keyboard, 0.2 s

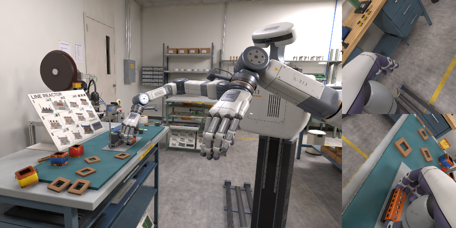R -195 327 1054, -11 99 1, -23 -1 -97, 55, tips 15 13 124, 21 82 125, 4 83 125, -12 76 122, -28 78 109. L 120 163 489, 0 100 0, 68 0 74, 96, tips 15 12 123, 21 -106 124, 4 -106 125, -13 -107 122, -28 -104 102. Base. Camera 1223, 0 18 98, 100 -2 0

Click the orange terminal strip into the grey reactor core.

R> a1 r3 x15
